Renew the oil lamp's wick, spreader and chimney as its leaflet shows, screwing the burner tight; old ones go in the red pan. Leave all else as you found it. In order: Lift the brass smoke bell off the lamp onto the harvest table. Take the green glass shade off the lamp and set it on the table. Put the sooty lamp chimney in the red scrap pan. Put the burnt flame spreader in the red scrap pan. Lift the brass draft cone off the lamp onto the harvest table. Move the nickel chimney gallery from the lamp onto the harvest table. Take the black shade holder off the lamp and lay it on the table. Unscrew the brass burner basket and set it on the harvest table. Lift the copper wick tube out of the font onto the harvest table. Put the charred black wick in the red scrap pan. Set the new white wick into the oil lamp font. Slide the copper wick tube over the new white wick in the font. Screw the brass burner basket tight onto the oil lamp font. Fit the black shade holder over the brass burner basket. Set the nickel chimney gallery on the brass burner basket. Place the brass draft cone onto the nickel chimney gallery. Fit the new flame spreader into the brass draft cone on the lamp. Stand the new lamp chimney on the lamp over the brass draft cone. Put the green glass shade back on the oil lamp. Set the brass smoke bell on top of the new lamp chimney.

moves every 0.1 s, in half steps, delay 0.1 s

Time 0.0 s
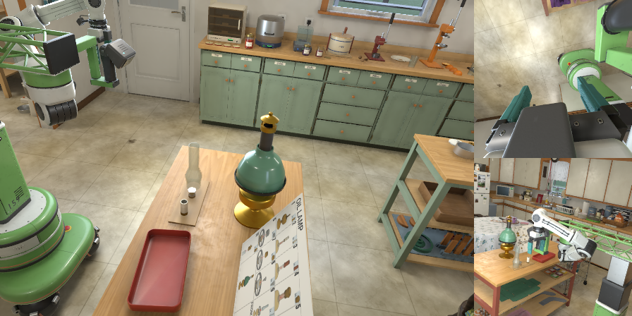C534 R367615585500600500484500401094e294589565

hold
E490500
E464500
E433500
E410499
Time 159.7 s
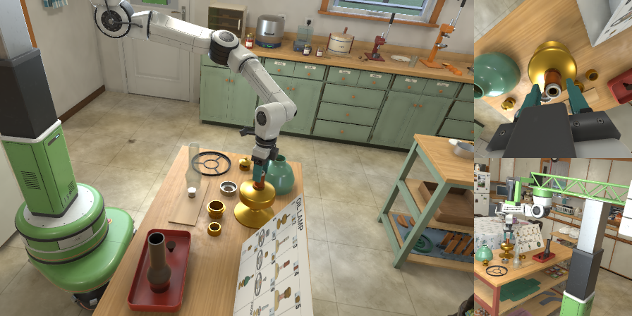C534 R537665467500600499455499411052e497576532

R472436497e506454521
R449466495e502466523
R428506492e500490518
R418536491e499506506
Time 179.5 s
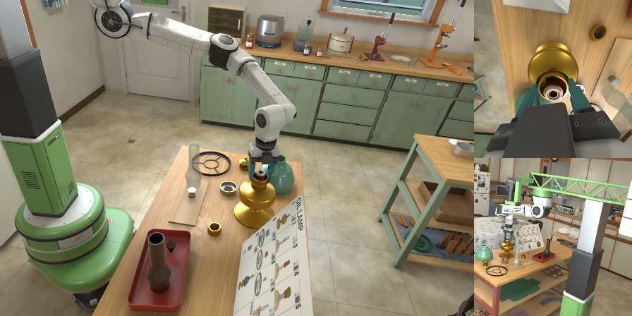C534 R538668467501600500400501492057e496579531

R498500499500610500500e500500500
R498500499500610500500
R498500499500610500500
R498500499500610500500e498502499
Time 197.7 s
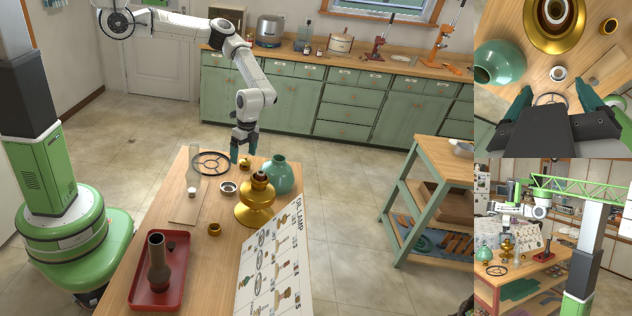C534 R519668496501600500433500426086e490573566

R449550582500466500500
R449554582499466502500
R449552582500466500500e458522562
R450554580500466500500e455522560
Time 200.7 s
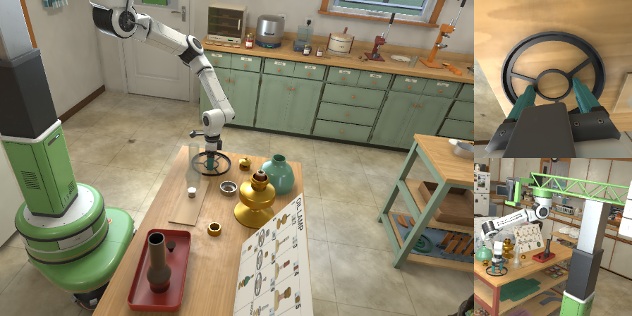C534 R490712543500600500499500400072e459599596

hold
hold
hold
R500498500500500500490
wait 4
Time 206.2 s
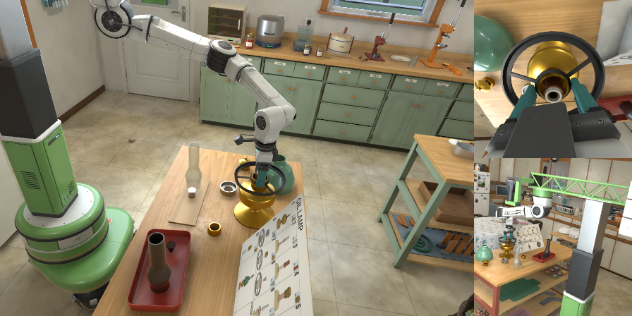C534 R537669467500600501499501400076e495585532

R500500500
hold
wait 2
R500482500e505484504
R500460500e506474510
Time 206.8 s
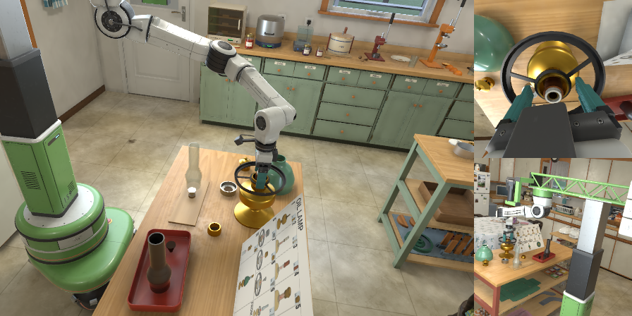C534 R537670467500600501499501400086e495585531

R499432502500502500500e509458518
R495416506500504500500e508448529
R477424529500510500500
R456444554499516502500
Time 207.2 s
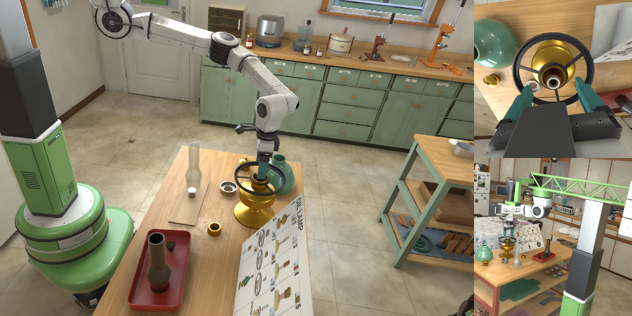C534 R537657467500600501498501400086e497576535

R440464573499518502500
R433482583500520500500e481478602
R433508583500522500500e475488597
R435534577499522502500e472510580
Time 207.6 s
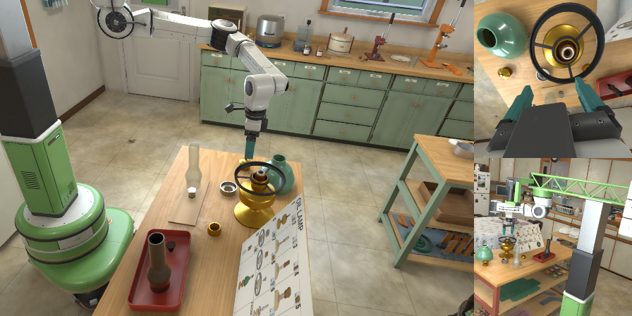C534 R525648481501600501485501401086e494570555

R448564561501520503500e474532558
R462588546502520501500e479544534
R475602528500522500500e485554513
R485606517500522500500e487558498
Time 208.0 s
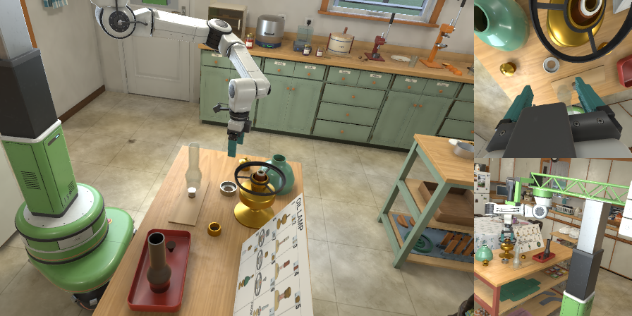C534 R514661495500600501469501405086e489575568

R491610509500518500500e489564486
R496610505500514500500e490562479
R499604502500508500500e490560475
R500594500e488556474
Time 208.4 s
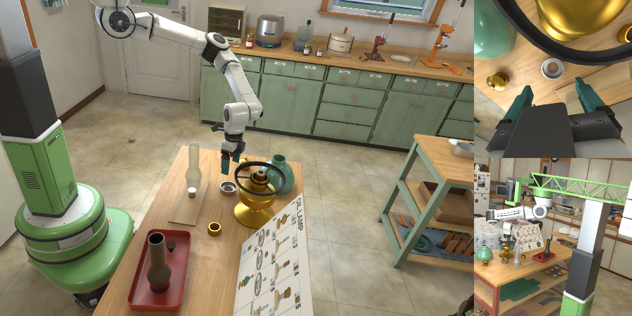C534 R512684497500600501456500410086e486589566

R500570500e490542479
R500544500
R500520500
hold
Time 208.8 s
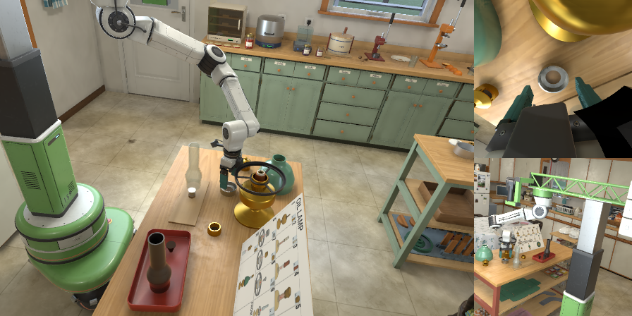C534 R512700497500600501455500410086e484598562

hold
hold
hold
R500508500
R500518500
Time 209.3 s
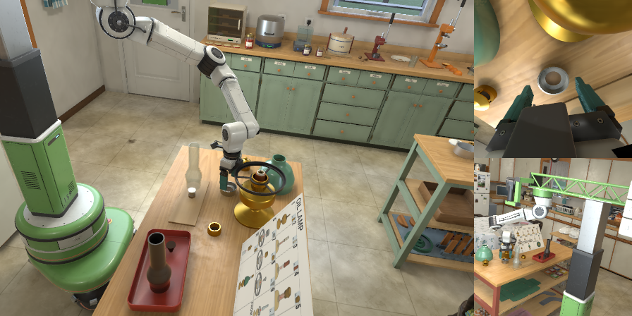C534 R512701497500600501455501410086e484599561

R498532499
R498538499
R497534501
R499522502498502499500
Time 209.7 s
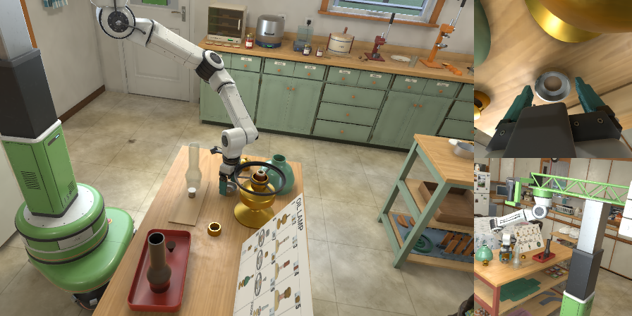C534 R511708497500600501455500411086e483603559

R500510500
R502502501500500500500
hold
R500500500500500500478
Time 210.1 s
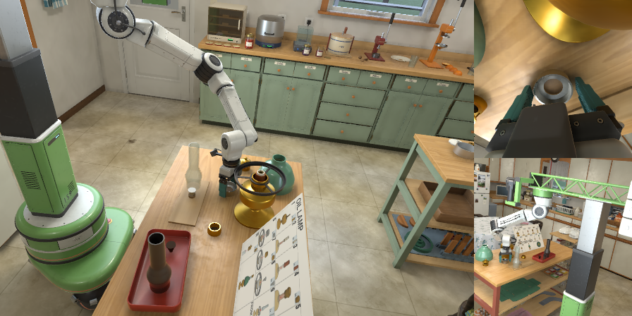C534 R512710497500600500455500411086e482605559

hold
hold
hold
hold
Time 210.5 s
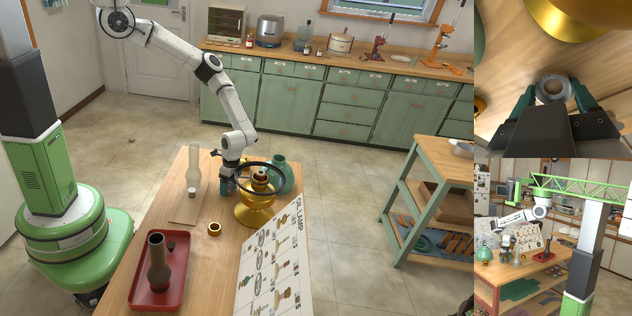C534 R512711497500600500455500411070e482605559

hold
hold
R500498500500500500493
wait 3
R500500500500500500504
hold
hold
R498484499
R498464499e510474512
R502434501e516454521
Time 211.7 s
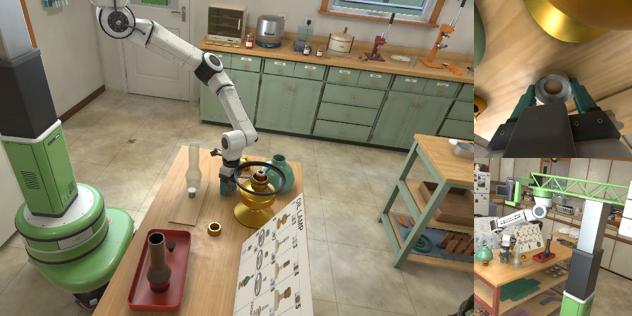C534 R512709497500600500455500411069e482604559

R500412500e517444529
R498398499e514440531
R500394500e513438529
R501392498e513436524
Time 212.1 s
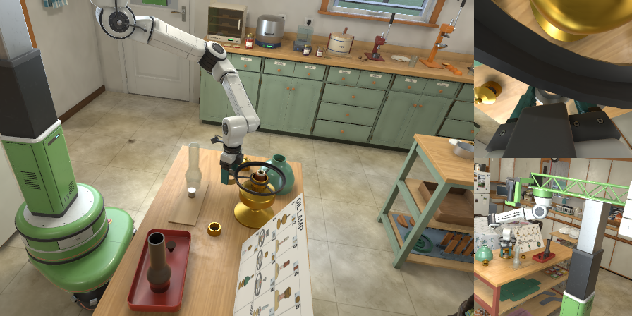C534 R512692497500600500455500411069e485593565

R502394496e511438519
R507394490e511436514
R512396484e513442502
R520402474e516448486
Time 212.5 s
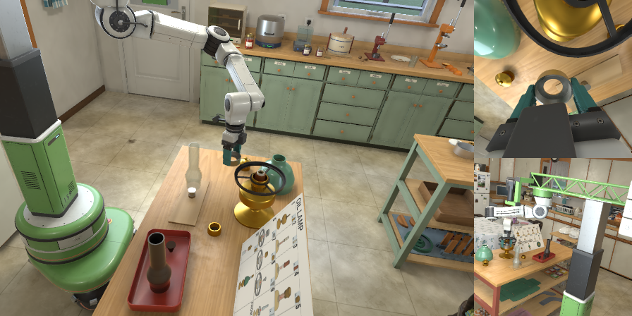C534 R513669496500600500455500411069e488579569

R529408463e519450476
R543430448e524466452
R557454434e526486428
R565480423e526500410
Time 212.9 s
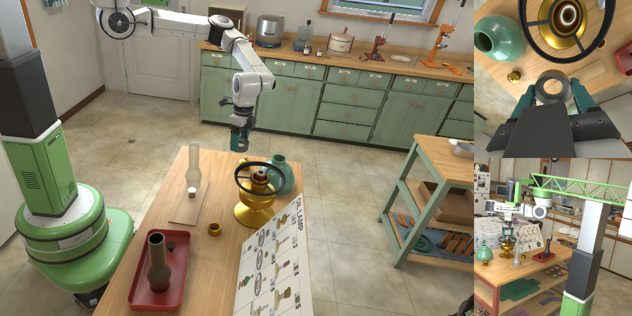C534 R519650489500600500455500411069e492569563

R566504421e523514404
R561522425e516524403
R555536433e508528411
R536550458
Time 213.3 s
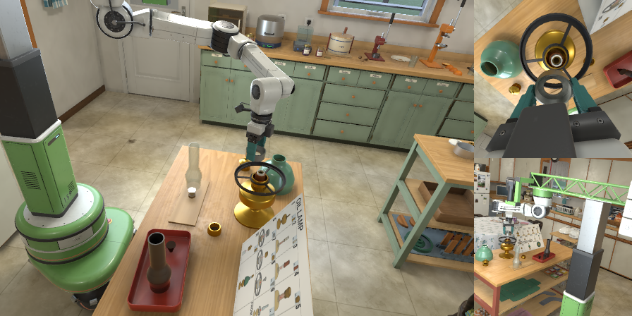C534 R534650470499600500455500411069e497573538

R515562483
R504556497
R499540502
R499520502
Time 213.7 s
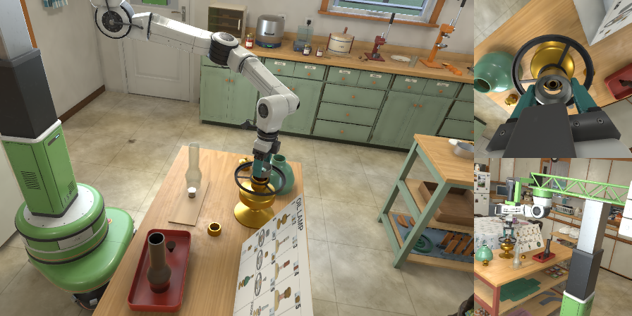C534 R538661466500600500455500411069e496579534

hold
hold
hold
R502502501
R502506501500498500500
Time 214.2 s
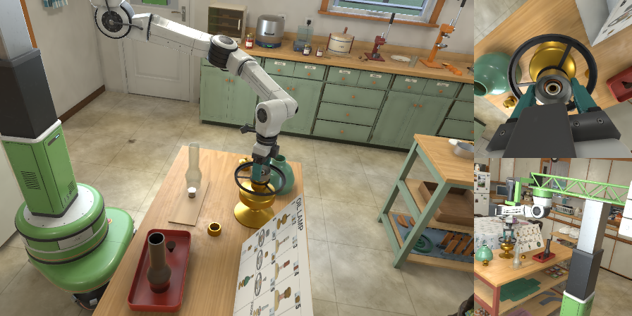C534 R537664466500600500455500411069e496581534

R500508500
R498508499
R498510499
R500510500
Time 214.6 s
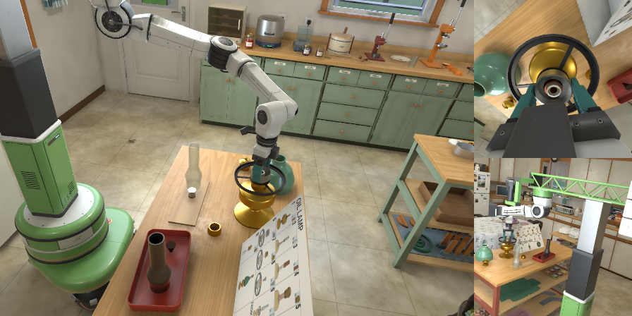C534 R538665467500600500456500410069e495582533

R500506500
R500502500
hold
hold
R500502500500500500517
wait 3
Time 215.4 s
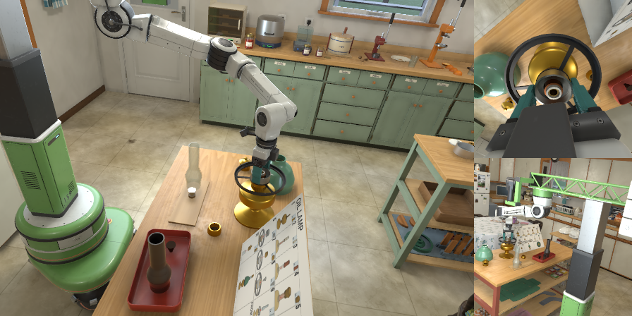C534 R538667467500600500456500410069e495583533

hold
hold
hold
hold
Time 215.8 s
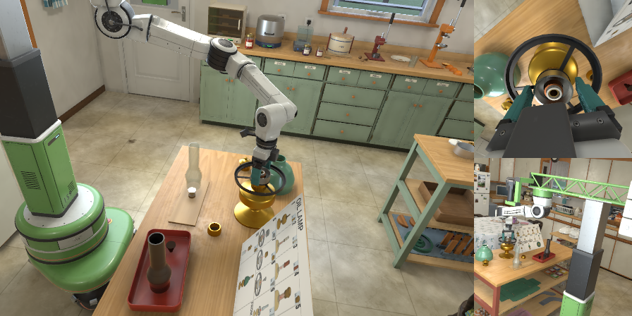C534 R538667467500600500456500410086e495583533

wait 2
R500482500
R498462499500500500474e507470508
R495436497
R488424492
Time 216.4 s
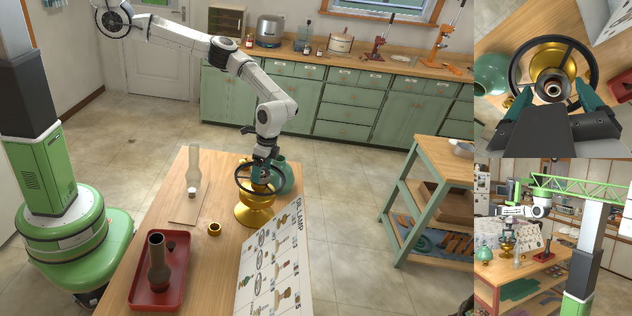C534 R538663466500600500455500410086e496580533

R461434474
R434454454
R417472442e503478481
R412488439e502486470
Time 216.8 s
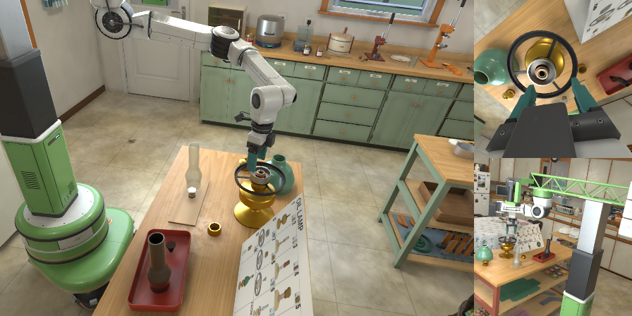C534 R530650461500600500456500410067e497572535

R413514442e500502460
R418538444
R434566454
R450586466
